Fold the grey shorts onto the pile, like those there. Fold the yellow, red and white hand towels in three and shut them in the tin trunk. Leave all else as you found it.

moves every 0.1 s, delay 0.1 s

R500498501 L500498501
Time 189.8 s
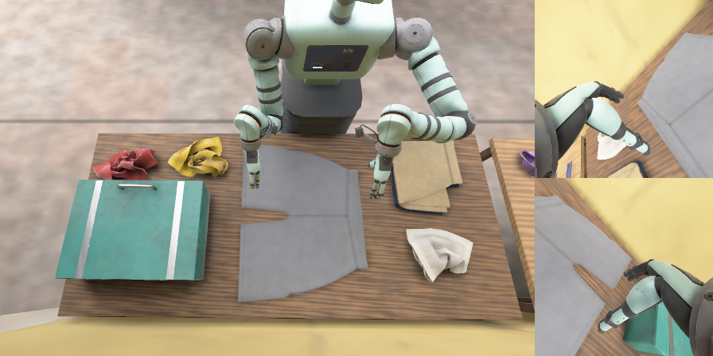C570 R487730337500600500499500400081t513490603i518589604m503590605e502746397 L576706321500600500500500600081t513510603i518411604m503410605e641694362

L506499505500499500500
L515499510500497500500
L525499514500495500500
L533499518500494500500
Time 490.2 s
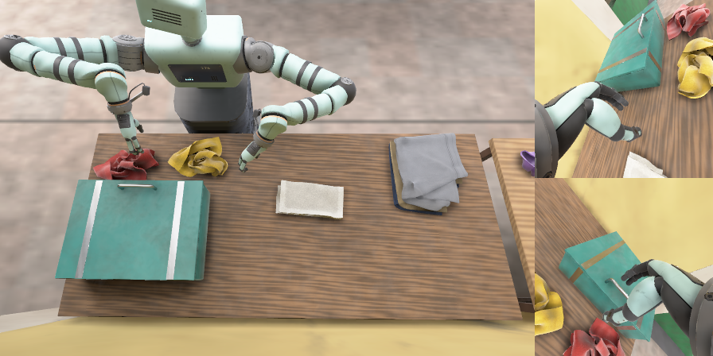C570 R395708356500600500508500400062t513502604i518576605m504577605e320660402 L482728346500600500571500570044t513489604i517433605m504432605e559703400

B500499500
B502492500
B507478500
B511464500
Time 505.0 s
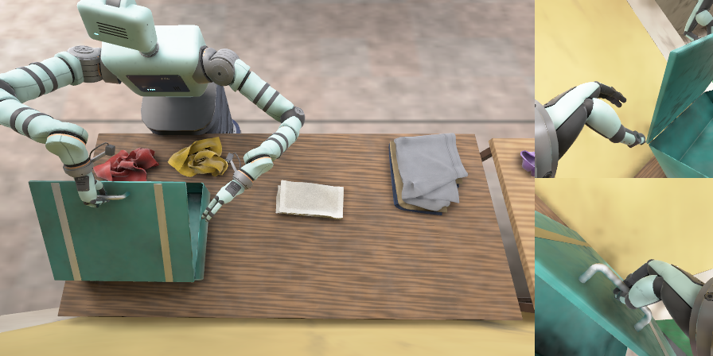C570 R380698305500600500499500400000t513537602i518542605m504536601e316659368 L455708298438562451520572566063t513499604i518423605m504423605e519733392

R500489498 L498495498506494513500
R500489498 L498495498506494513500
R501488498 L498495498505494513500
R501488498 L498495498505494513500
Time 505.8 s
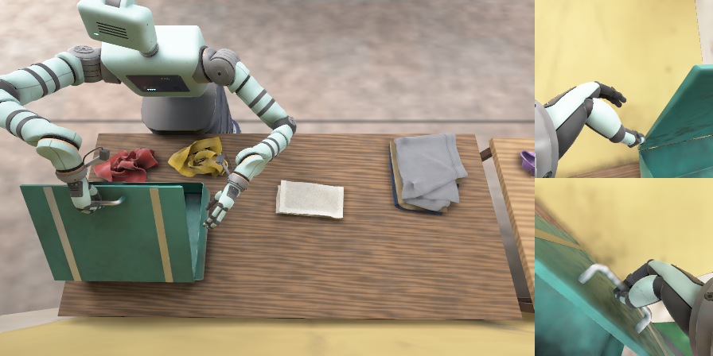C570 R380693299500600500499500400000t513537602i518541605m504536601e320659367 L453706294426544449480558579063t513499604i518423605m504423605e510744387

R501489497t505522488 L498495498505493513500
R501489498i496471482 L497495498506494513500
R500489498 L497495498506494513500
R500489497 L497496498506494513500
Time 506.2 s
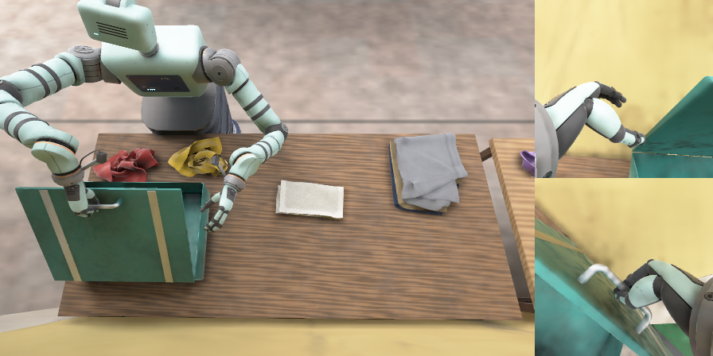C570 R380691296500600500499500400000t513537602i518542605m504536601e322659366 L452704292424534445462545581063t513499604i518423605m504423605e502750384

R501489497 L497495498505494513500
R501489497 L497495498505494513500
R500489497 L497495498506494513500
R500489497 L498495498506494512500
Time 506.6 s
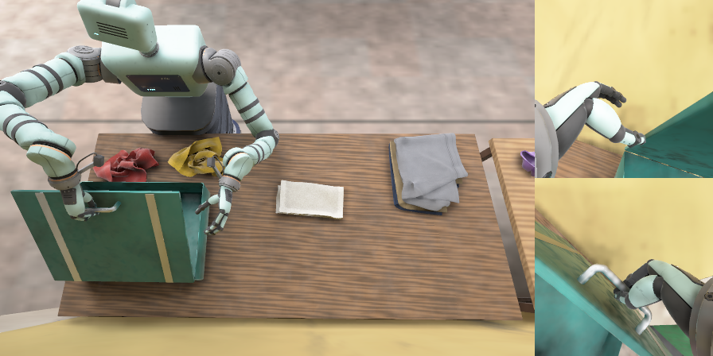C570 R380689293500600500499500400000t513537602i518542605m504536601e324659365 L451703289423523441447528580063t513499604i518423605m504423605e493754381

R501489497 L498495498505494512500
R501489497t505522489 L497495499505494513500
R500489497 L496495499506493513500
R500489497 L497495498506494512500
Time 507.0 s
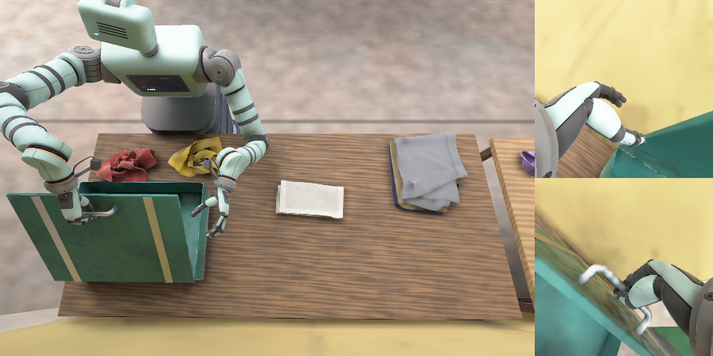C570 R380687290500600500499500400000t513537602i518542605m504535601e327660364 L450701287425514435436509576063t513499604i518423605m504423605e483756377

R501490498 L498495499505495511500
R501491499 L498495500503496509500
R500491500t505523488 L498496501502497506500
L499497501501498503500
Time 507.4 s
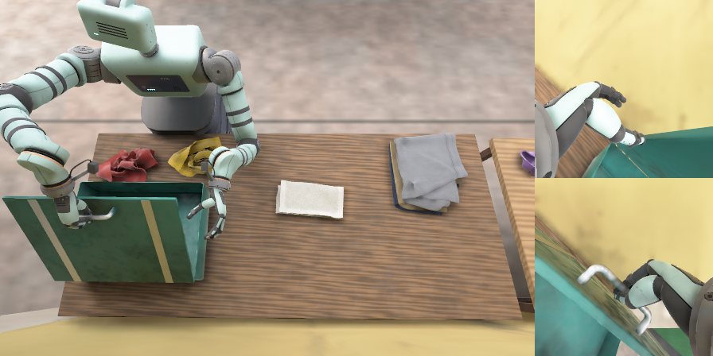C570 R380685288500600500499500400000t513536603i518542605m504535601e329660363 L449700286428508431431494572063t513499604i518423605m504423605e476756375

L500497502
hold
L500497503500500500500
hold
hold
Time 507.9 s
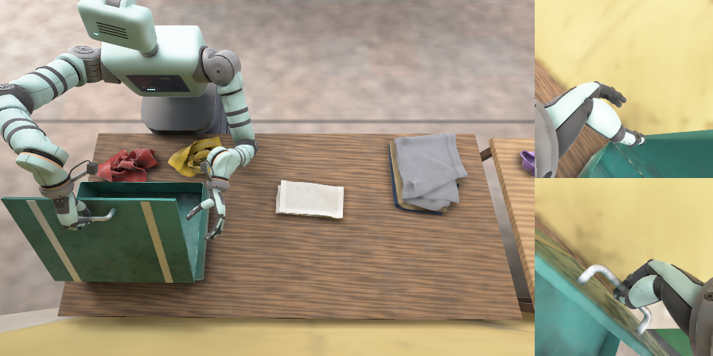C570 R380685288500600500499500400000t513537603i518542605m504535601e329660363 L449700285429507430430492571063t513499604i518423605m504423605e476756374

hold
hold
Ri496471481 L501497504
hold
hold
L500497503
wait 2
Rt505522488 L496497503
R501494504t505522489 L491497503
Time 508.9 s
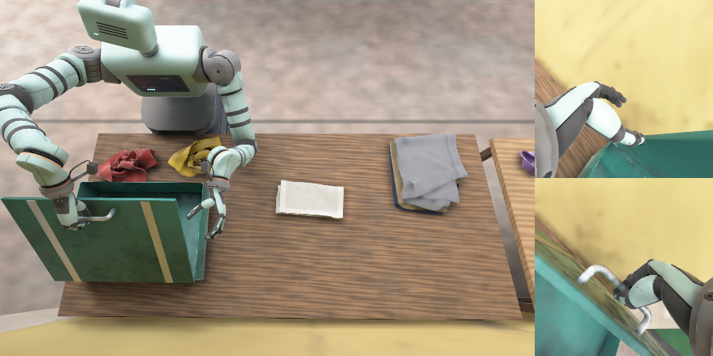C570 R380685288500600500499500400000t513536603i518541605m504535601e329660363 L449700286429507430430492571063t513499604i518423605m504423605e475756374

L487497502
L484497502
L484497502
L484497502
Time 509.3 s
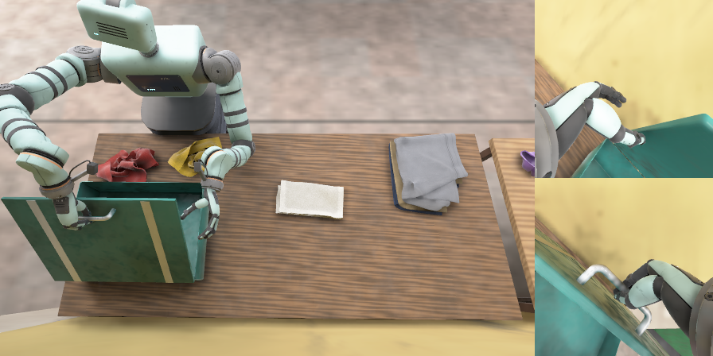C570 R380685288500600500499500400000t513536603i518541605m504535601e329660363 L444700286429507430430492571063t513499604i518423605m504423605e472756374

R501494503 L484497502
L484497502
L484497501500500499500
L484497501
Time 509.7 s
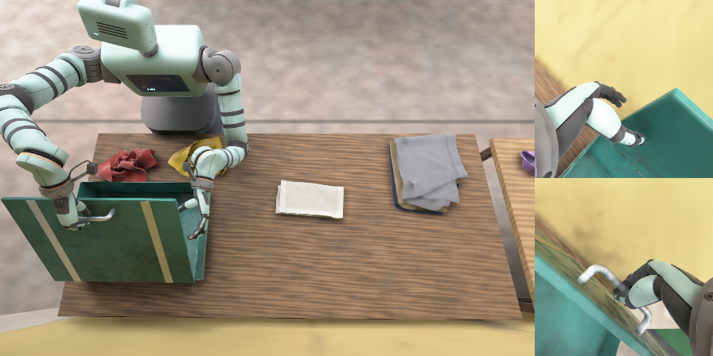C570 R380685287500600500499500400000t513536603i518541605m504535601e329660363 L436699285429507430430492571063t513499604i518423605m504423605e466756372

L485496501
L486496501
L490497501e500496497
L493497501e506496497
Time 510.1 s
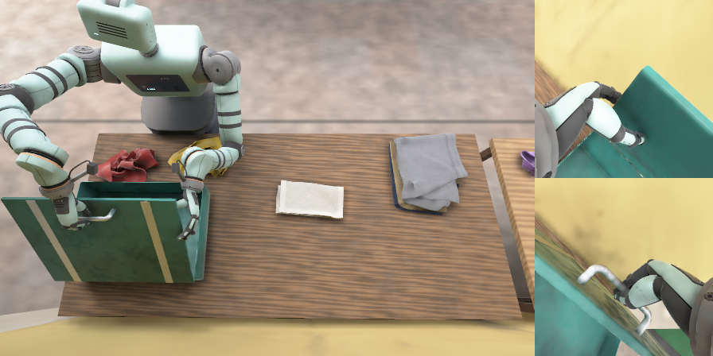C570 R380685287500600500499500400000t513536603i518541605m504535601e329660363 L429699285429508430430493571063t513499604i518423605m504423605e462755371

R501495503 L497497502
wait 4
Ri496471481
hold
L501498501
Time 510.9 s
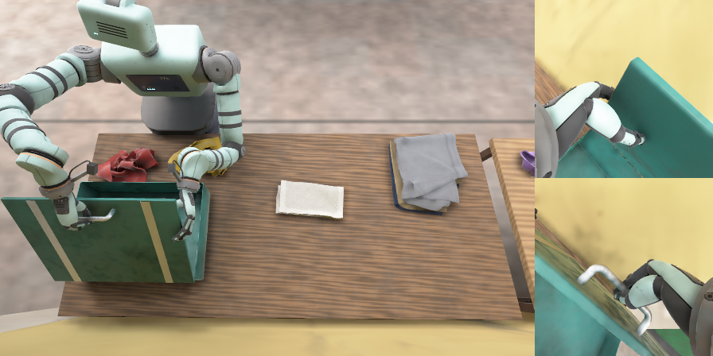C570 R380685287500600500499500400000t513536603i518541605m504535601e329660363 L428699285429508430430493571063t513499604i518423605m504423605e463754370

hold
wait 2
R500496503500500500500t505521489
hold
hold
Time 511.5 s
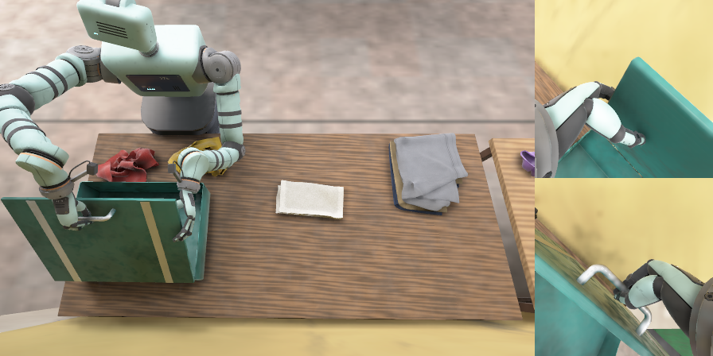C570 R380685287500600500499500400000t513536603i518541605m504535601e329660363 L428699284429508430430493571063t513499604i518423605m504423605e463754370

hold
R500498503t503513495i497481490m500498499
Rt500502499i500497499m500499500
Rt500499500i500501500m500501500
Rt500498500i500502500m500502500 L500498502
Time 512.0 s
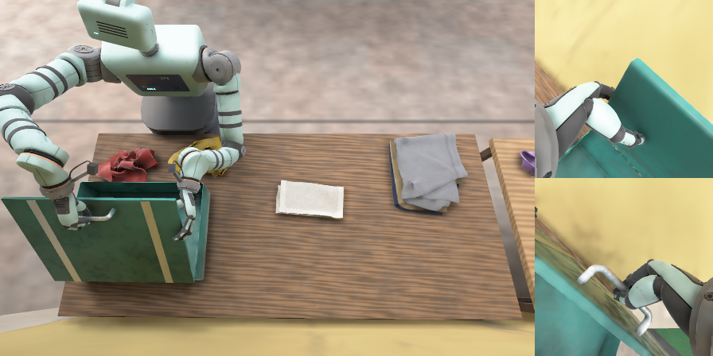C570 R380685288500600500499500400000t513535603i518542605m504535601e329660363 L428699284429508430430493571064t512499604i518423605m504423605e463754370

Rt499498500i500501500m500503500
Rt499497500i500502500m500504501
R500498501t499492500i500509499m500509501
Rt499490501i499511500m500513503 Lt501499501
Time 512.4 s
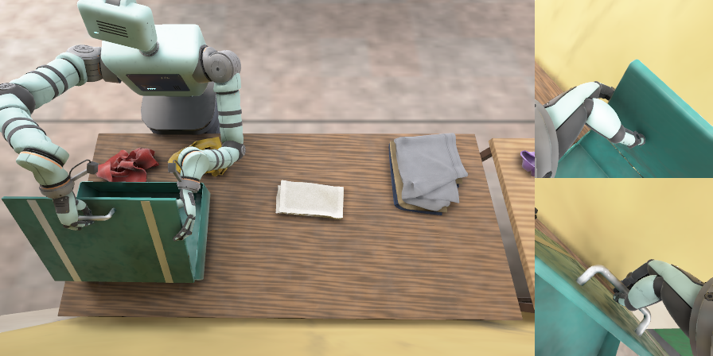C570 R380685288500600500499500400000t513533603i519544606m504538601e329660363 L428699285429508430430493571064t512499604i518423605m504423605e463754370

Rm500514503 Lt502499501
Rt500496501m500511503
Ri500502500
Lt503498500
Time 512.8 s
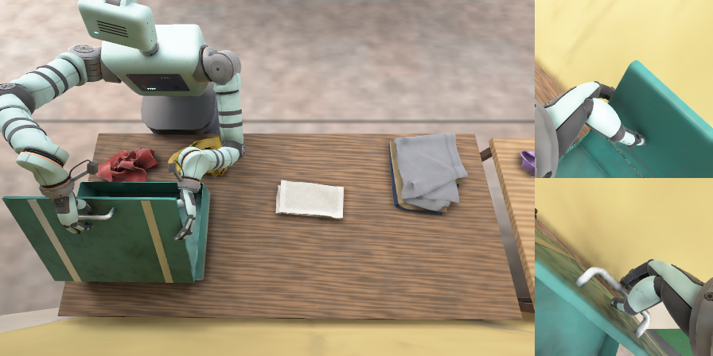C570 R381685288500600500499500400017t512524604i518555606m504553605e330661363 L428699285429508430430493571064t512500605i518423605m504423605e463754370

hold
hold
Lt503497500
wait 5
Lt504497500
hold
R501498502499500500500
hold
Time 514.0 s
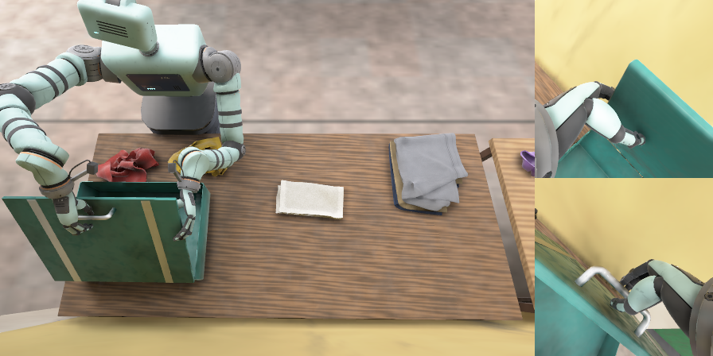C570 R380685288500600500499500400019t513524604i518555605m504555605e329660363 L428699285429508430430493571063t513499604i518423605m504423605e463754370

hold
R500493502
R500488501 Lt503498501
R500487501
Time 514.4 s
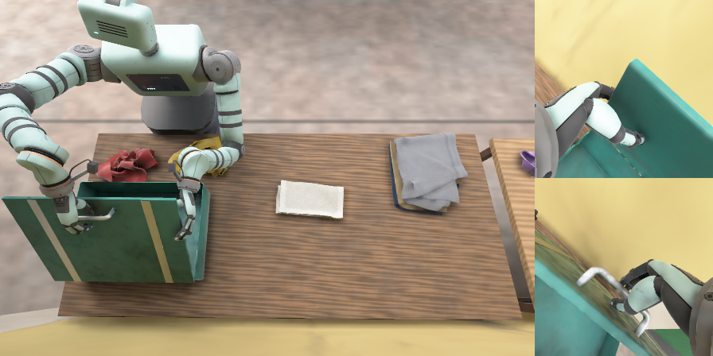C570 R381683288500600499499499400019t513524604i518555605m504555605e330660363 L428699285429508430430493571063t513499604i518423605m504423605e463754370

R499488501
R499488500501500500500
R499488500
hold
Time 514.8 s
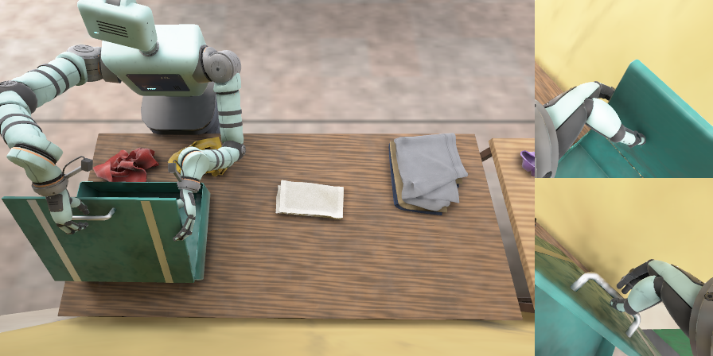C570 R380678287500600500499500400019t513524604i518555605m504555605e334659363 L428699285429508430430493571063t513499605i518423605m504423605e463754370

hold
hold
R500492503496498500500t500494500i500506500m500506500 Lt503497500
R500486506493496500500t500488500i500511500m500512500
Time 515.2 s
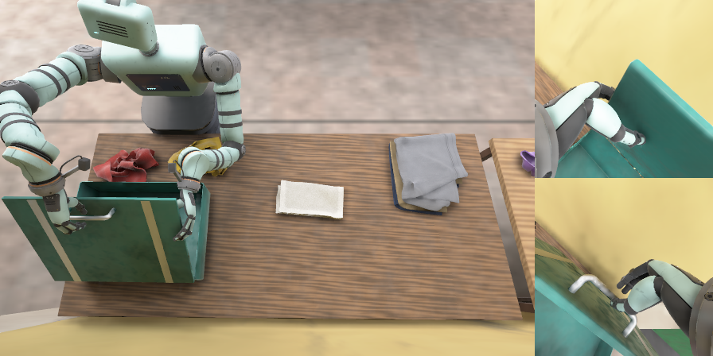C570 R380677287500600500499500400019t513524604i518555605m504555605e334658364 L428699285429508430430493571063t513499605i518423605m504423605e463754370

R499484510490494501500t500484500i500516500m500516500
R498486513488492501500
R497490518489490501500
R495495522490489501500
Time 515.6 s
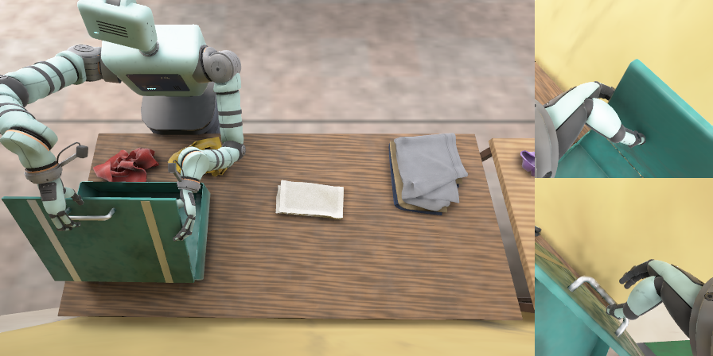C570 R380671291500599483510484402049t513509604i518571606m504570605e322656368 L428699285429508430430493571063t513498604i518423605m504423605e463754370

R493497527490488500500
R491498531491488500500
R490498533491489501500
R489498533491489501500
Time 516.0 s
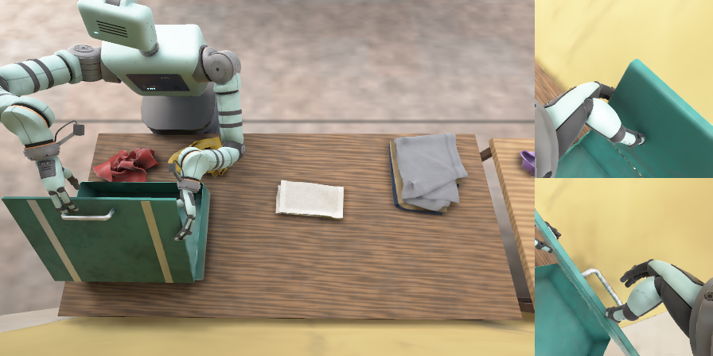C570 R378670301502595470525471408052t513507604i518572606m504572605e309658372 L428699285429508430430493571063t513498604i518423605m504423605e463754370

R489499531492488501500
R490500529493488502500e473507518
R491503527496488504500 Lt503498501
R491506526499487505500
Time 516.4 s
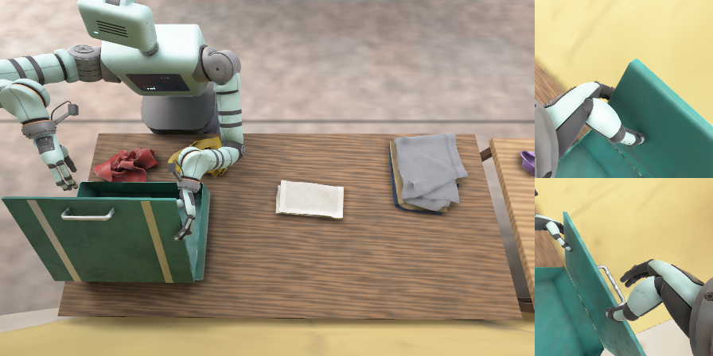C570 R373671315507590457544459420052t513507604i518572606m504572605e293661383 L428699285429508430430493571063t513498604i518423605m504423605e463754370

R491511524500486506500
R490515524500486507500 Lt503499500
R490519523500486507500
R490522522500486506500
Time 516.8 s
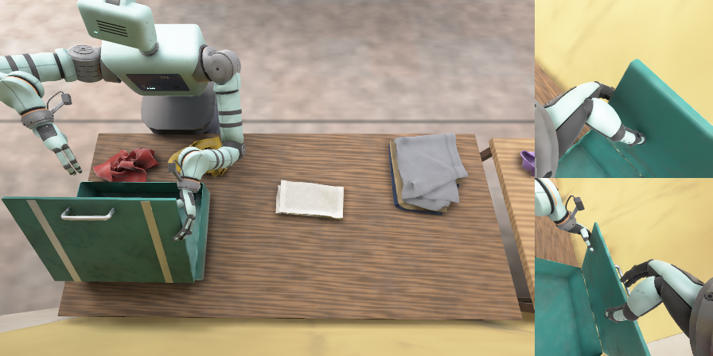C570 R368677326507590457563463432052t513507604i518572606m504572605e284666390 L428699285429508430430493571063t513498605i518423605m504423605e463754370

R491524521500487506500
R491523519500489505500
R493519515500491504500
R495513511500493503500 Lt502499500
